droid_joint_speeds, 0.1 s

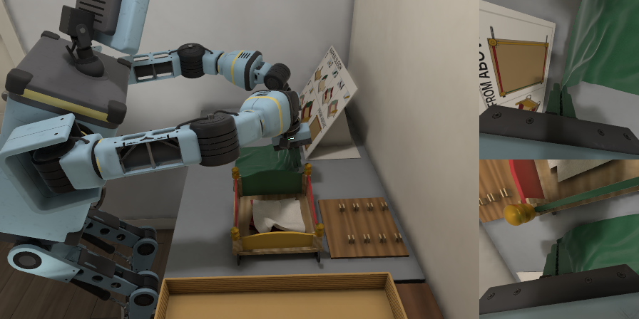R joints 127 13 -107 65 -89 74 -25, 660 -97 854, 19 -5 -98, -96 22 -20, 2. L joints 121 11 -100 50 84 -76 -62, 710 134 847, 23 9 -97, -95 24 -20, 2. Torso joints 354. Base. Camera 351 -964 1527, 12 81 -58, 98 -20 -7

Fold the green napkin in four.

[-0.01, 0.00, 0.00, -0.03, 0.00, 0.00, -0.02, 0.96, -0.02, -0.04, 0.00, -0.08, 0.00, 0.01, -0.04, 1.00, 0.000, 0.000, 0.000, 0.00]
